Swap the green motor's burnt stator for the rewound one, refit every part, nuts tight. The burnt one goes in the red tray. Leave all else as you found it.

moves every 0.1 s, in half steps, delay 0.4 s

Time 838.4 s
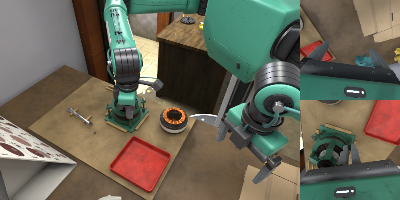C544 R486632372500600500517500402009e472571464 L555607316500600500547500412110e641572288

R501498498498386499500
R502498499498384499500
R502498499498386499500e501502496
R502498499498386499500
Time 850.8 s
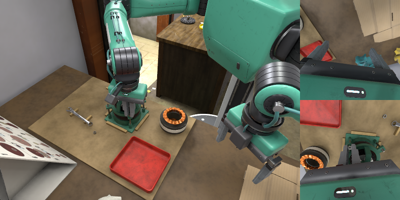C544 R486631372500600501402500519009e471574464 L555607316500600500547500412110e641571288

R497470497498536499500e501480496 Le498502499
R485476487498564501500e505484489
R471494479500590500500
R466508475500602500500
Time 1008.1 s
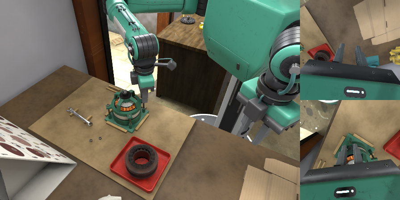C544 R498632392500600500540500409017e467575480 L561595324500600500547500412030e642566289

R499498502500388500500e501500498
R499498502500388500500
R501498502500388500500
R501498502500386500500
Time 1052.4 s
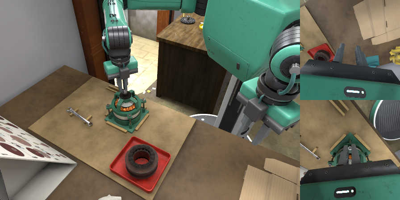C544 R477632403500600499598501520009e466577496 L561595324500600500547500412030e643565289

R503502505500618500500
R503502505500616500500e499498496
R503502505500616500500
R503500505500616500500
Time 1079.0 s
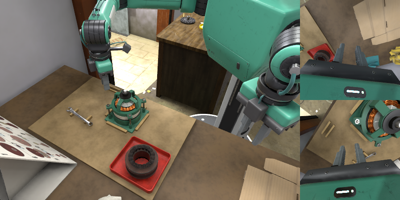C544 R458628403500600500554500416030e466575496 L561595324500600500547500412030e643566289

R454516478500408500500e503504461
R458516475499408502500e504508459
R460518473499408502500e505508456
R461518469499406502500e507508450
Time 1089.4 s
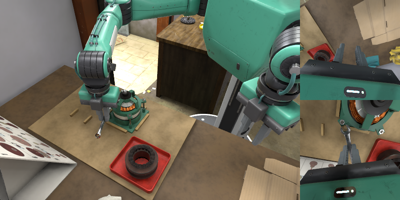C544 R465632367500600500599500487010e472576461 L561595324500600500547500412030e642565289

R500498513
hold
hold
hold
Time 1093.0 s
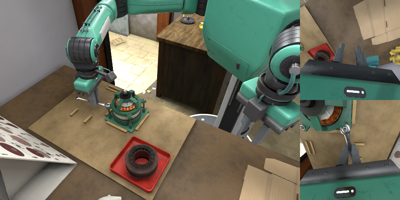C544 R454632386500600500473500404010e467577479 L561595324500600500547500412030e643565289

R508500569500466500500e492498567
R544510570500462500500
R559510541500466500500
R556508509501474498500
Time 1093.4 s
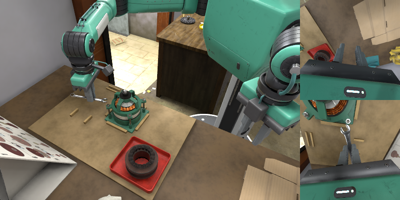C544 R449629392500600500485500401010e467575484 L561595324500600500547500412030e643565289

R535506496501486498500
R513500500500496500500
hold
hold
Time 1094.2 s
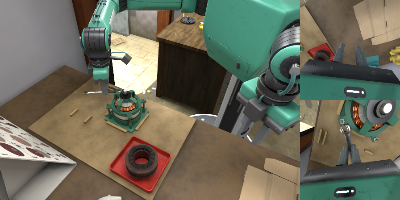C544 R461631400500600500511500401010e466576494 L561595324500600500547500412030e643565289

R508502507
R508500507
R508498507
R510498507
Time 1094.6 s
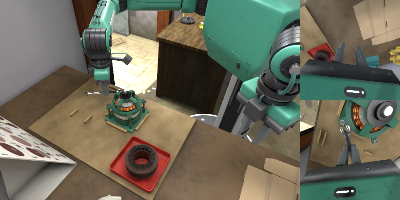C544 R462632400500600500513500401010e466577493 L561595324500600500547500412030e643565289

R508498507
R506498506
hold
hold
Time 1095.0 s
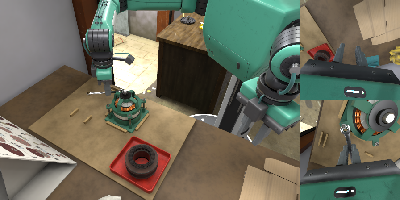C544 R464632401500600500513500401010e466577495 L561595324500600500547500412030e643565289

hold
R498498512500522500500
R499500523500546500500e499498516
R502500528500554500500e499496523
R503500530500558500500e499498523
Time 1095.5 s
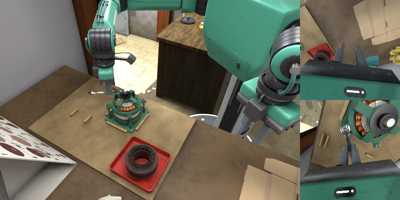C544 R465632401500600500513500401010e466577495 L561595324500600500547500412030e643565289

R508500530500558500500
R510498528502560501500
R515498527502560501500
R517500526500560500500
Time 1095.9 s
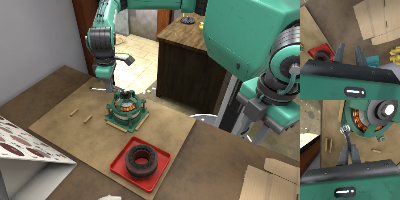C544 R465632405500600500481500402010e466577500 L561595324500600500547500412030e643565289

R520500525500560500500
R523500522501560498500e500498515
R523500520501558498500
R524500516501554498500
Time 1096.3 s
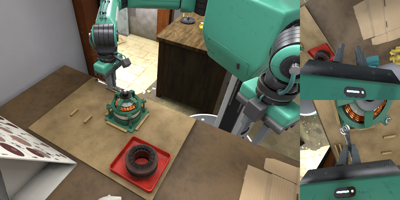C544 R467632410500600500440499420010e466577505 L561595324500600500547500412030e643565289

R517500512501536498500
hold
hold
R502500501501494498500
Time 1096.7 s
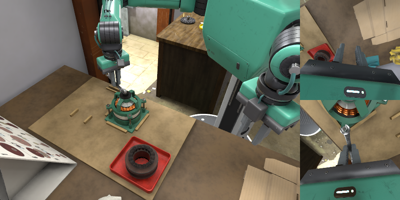C544 R470632414500600499412499452010e466577508 L561595324500600500547500412030e643565289

R498496499502484499500
R492486506500484500500
R491474510500486500500
R499462502500464500500
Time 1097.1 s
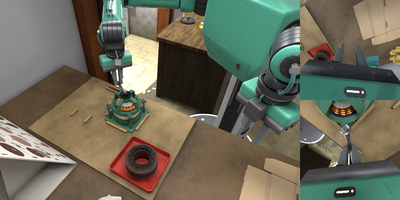C544 R471632415500600499408499460010e466577509 L561595324500600500547500412030e643565289

R511454485500436500500e498476479
R522456469500420500500e498474466
R527460460500412500500
R530464455500408500500
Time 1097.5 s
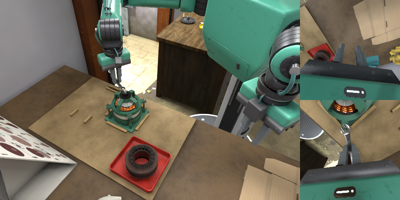C544 R470629416500600500415500448010e466575509 L561595324500600500547500412030e643565289

R532466451500408500500
R534472452500408500500e501488442
R536476450498406499500e503488440
R534480450498408499500e505494441
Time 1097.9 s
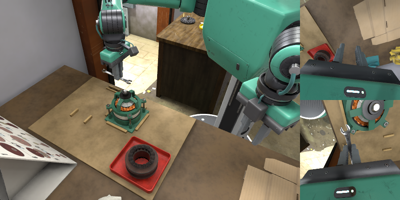C544 R475620408500600500461500408010e466571499 L561595324500600500547500412030e642566289

R535484448500408500500e507496442
R537486446500406500500
R537492448500408500500
R535496448498408499500
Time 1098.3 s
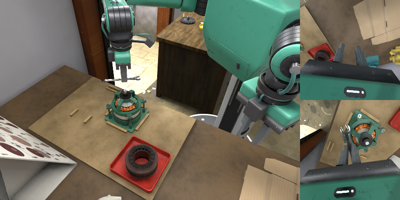C544 R482614396500600500531500405010e467568486 L561595324500600500547500412030e643565289

R537502448498406499500
R537510448500406500500e517508438
R534518450500408500500e519506443
R530528455498408499500e518516449
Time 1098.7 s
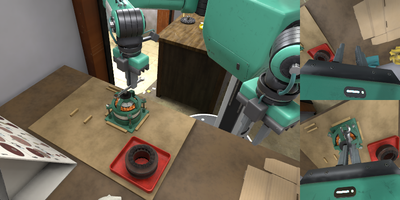C544 R490612384500600500585500448010e469569473 L561595324500600500547500412030e642565289

R527538460498408499500e515528457
R521544471498408499500e512528466
R517556480499410502500e510534474
R510552488499420502500e507526485
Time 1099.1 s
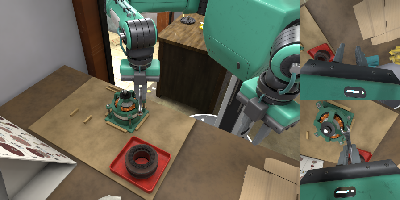C544 R497614373500600500600500508010e472570463 L561595324500600500547500412030e642565289

R506544495500434500500
R502522501500462500500
R501504502498488499500
hold
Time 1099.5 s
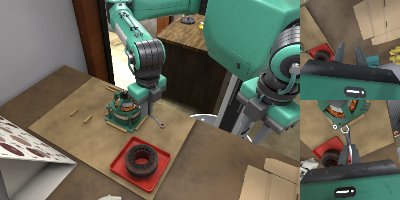C544 R502627366500600500565500576010e475577455 L561596324500600500547500412030e642565289

R501498502500500500500
hold
R498500506
R496502507
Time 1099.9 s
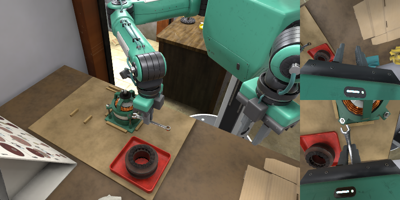C544 R502631365500600500545500589010e475579455 L561595324500600500547500412030e642565289

R494502506
R492502506
R492502506
R493500504
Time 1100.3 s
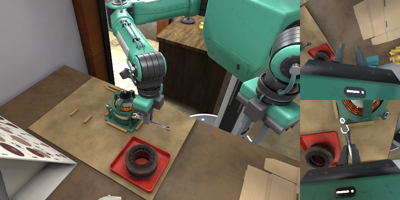C544 R502631365500600500545500589010e475579455 L561595324500600500547500412030e642565289

R491498503
R492498506
R494498505
hold
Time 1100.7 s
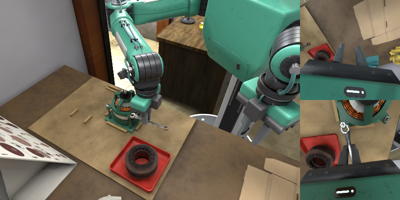C544 R500632366500600500545500589010e474580456 L561595324500600500547500412030e642565289

hold
hold
R498498493500522500500
R490498484500546500500
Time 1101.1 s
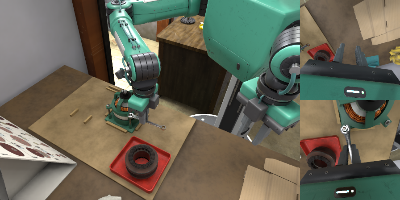C544 R498632366500600500545500589010e474580457 L561595324500600500547500412030e642565289

R486498483500556500500
R482498484500558500500e507496483
R479498485499560502500
R479498487499560502500
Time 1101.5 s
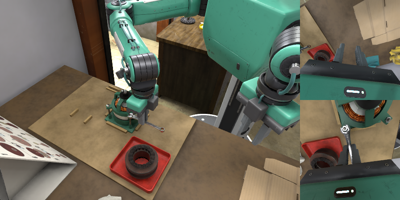C544 R498632365500600500555500583010e475580456 L561595324500600500547500412030e642565289

R476498491499560502500
R473498492499562502500
R472498496499562502500
R471498500499562502500
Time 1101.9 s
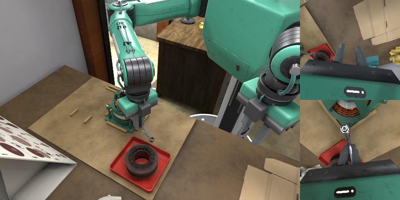C544 R493632361500600500588499548010e476580453 L561595324500600500547500412030e642566289

R472498502499560502500e501494498
R475498505499554502500
R483498507499536502500
hold
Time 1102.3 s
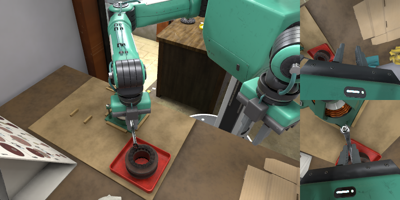C544 R488632359500600500600500505010e477581452 L561595324500600500547500412030e642566289

hold
hold
R503498505500494500500
R505496504500486500500
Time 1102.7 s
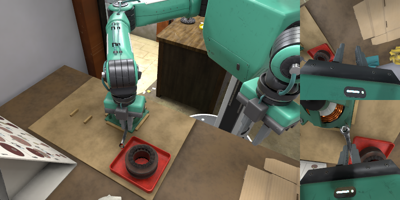C544 R485632359500600500598500482010e476580452 L561595324500600500547500412030e642566289

R507486496502486501500
R502476486502490501500
R477474485500484500500
R449480495498470499500
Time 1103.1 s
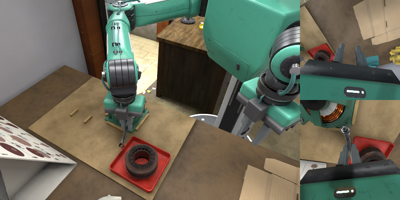C544 R485632359500600500599500485010e476580452 L561595324500600500547500412030e642566289

R425492513498460499500
R412506528499454502500
R411514540499452502500e486502525
R415518545500450500500e486502533
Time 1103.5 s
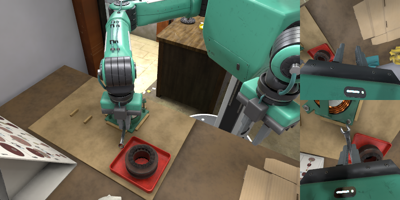C544 R482628356500600500600500497010e478578449 L561595324500600500547500412030e642566289

R418520550500450500500
R422524551500452500500
R425526555498450501500
R429530560498450501500
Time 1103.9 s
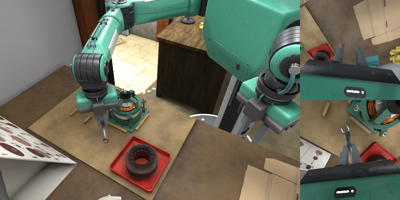C544 R463630362500600500595500532010e475578454 L561595324500600500547500412030e642565289

R437532564500452500500e488512540
R447536563502454501500
R470532551501466502500
R493528536503478505500
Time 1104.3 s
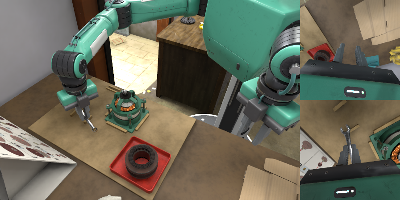C544 R443637375500600499573500568010e471582465 L561595324500600500547500412030e642566289

R500522521503488505500
R502520507503496505500
R501512502
R501502502500500500510
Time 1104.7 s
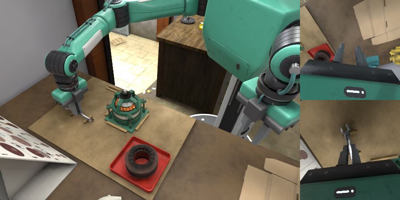C544 R436644385499600500554500584010e469584472 L561595324500600500547500412030e643565289

hold
R501500502
hold
hold
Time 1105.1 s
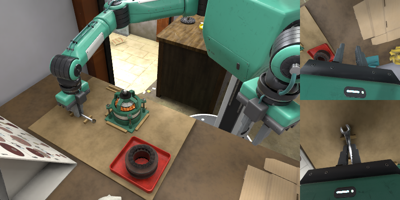C544 R436648387497600502551500586010e469586474 L561595324500600500547500412030e643565289

hold
R502478501497500497500
R504460501496500493500
R503454503
R501456502
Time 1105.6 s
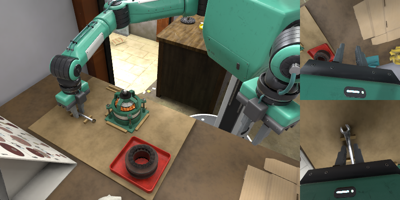C544 R436648387497600502551500586020e469586474 L561595324500600500547500412030e643565289

R501454504
R505448510e498474506
R514436523e494464521
R520424537500500500540e493464538
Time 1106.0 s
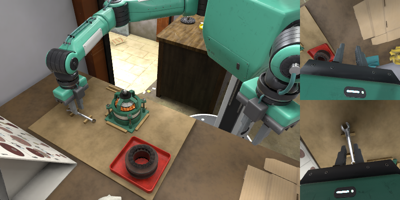C544 R436640387500600500551500586020e468583475 L561595324500600500547500412030e643565289

R527422548e493468550
R532428554e494466553
R529442550e496478547
R521454540e498482533
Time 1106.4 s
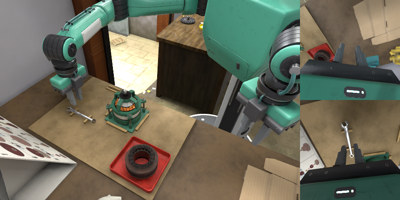C544 R438628390500600500551500586021e467575480 L561596324500600500547500412030e643565289

R514474523e501488519
Re499502502
R501498502 Le496498499
hold
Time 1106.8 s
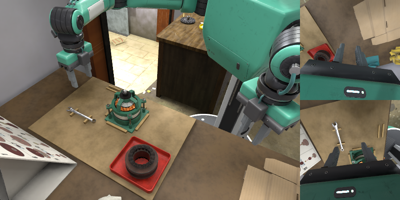C544 R444613400500600500551500586060e466569491 L561595324500600500547500412030e643565289

hold
hold
hold
hold
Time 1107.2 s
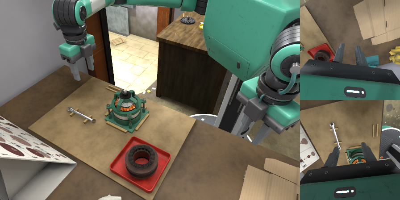C544 R445612402500600500551500586060e466570492 L561596324500600500547500412030e643566289

hold
hold
hold
hold
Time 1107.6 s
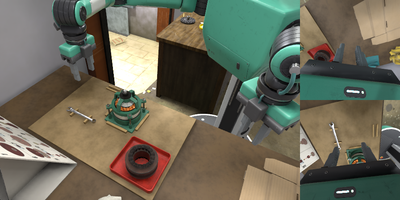C544 R445612402500600500551500586060e466570492 L561595324500600500547500412030e643565289

hold
hold
hold
hold
